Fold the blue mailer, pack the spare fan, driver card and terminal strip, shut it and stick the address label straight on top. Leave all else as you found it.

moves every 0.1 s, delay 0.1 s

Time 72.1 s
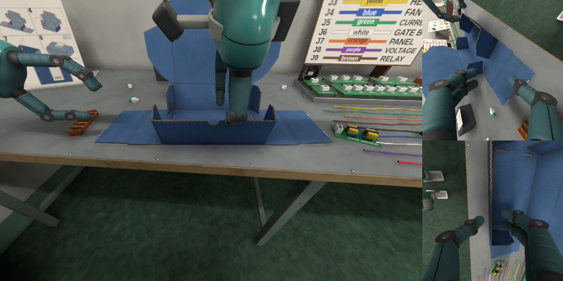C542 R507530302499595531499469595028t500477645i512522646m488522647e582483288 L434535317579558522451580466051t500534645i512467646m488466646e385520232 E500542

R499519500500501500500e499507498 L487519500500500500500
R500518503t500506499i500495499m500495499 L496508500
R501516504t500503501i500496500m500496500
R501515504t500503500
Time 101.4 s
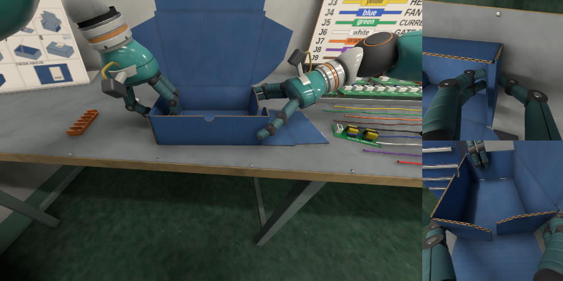C542 R525544327415553501501500600126t500417640i512589637m488586638e612501262 L471544321520596519402521500017t500517643i512482645m488483645e404511266 E500542

Ri500494503 Lt500491498i500509498m500508498
Lt500490497i500510497m500509497
L500500500t500488496i500511497m500511497
L500501500500500498500t500487495i500512496m500512496
Rm500489505 L499502500500500494500t500486495i500513496
L499504500500500492500t500485494i500514495m500513495
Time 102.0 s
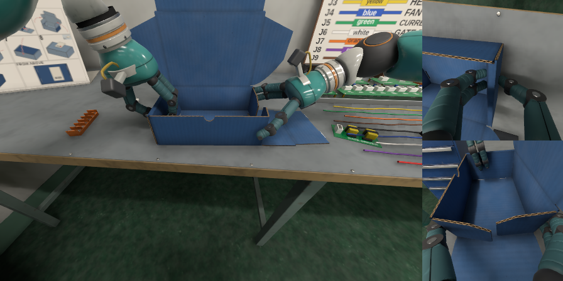C542 R525544327415553501501500600126t500417640i512589636m488586638e612501262 L471544321522596519402522500015t500516644i512484646m488485645e403512265 E500542

L499505500499500491500t500484494m500514495
L499506500499500496500i500515494m500515494
L501506500500500505500t500484494i500516494m500517493
L502507500500500508500i500517493m500518492
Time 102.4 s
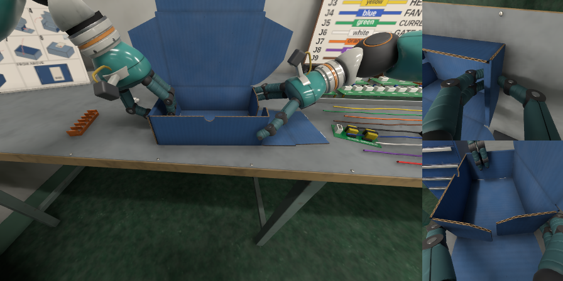C542 R526544327415553501501500600126t500417640i512589636m488586638e612501262 L471544321530593520405531500014t500515643i512483646m488484646e402513263 E500542

L501507500499500505500t500483493i500518493m500519492
hold
Lt500481492i500519493m500519492
hold
